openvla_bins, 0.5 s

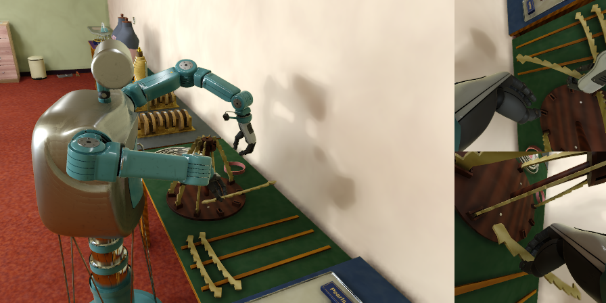R -25 192 1454, 42 88 20, 23 -32 92, 19, tips 15 29 124, 21 63 125, 4 64 125. L 51 -7 1481, -41 63 66, -75 -64 14, 17, tips 15 -31 125, 21 -63 125, 4 -63 126. Base. Camera 950, 4 -90 -44

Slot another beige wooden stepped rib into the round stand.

115 74 112 116 99 74 12 128 128 128 128 128 128 128 128 128 131 149 57 173 97 137 46 128 128 128 128 128 128 128 128 128 128 128 128
